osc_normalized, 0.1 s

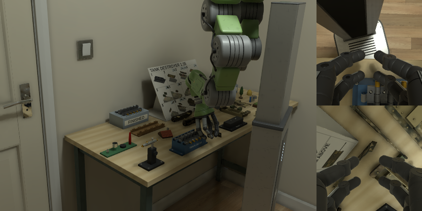R 282 -541 136, 0 0 -100, -89 -46 0, 29, tips 18 -22 146, 18 23 147, -18 22 147, -18 -22 147. L 130 31 62, -38 10 -92, 26 96 0, 12, tips 18 14 146, 18 -14 147, -18 -15 147, -18 15 147. Base. Camera -281 1338 658, 43 -84 -33, -88 -47 3

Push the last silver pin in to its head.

[0.000, 0.000, 0.000, 0.000, 0.000, 0.000, 0.54, 0.000, 0.000, 0.000, 0.000, 0.000, 0.000, 0.000, 0.000, 0.000, 0.000, 0.000, 0.000, 0.000, 0.000, 0.000, 0.000, 0.000, 0.000, 0.80, 0.000, 0.000, 0.000, 0.000, 0.000, 0.000, 0.000, 0.000, 0.000, 0.000, 0.000, 0.000, 0.000, 0.000, 0.000]
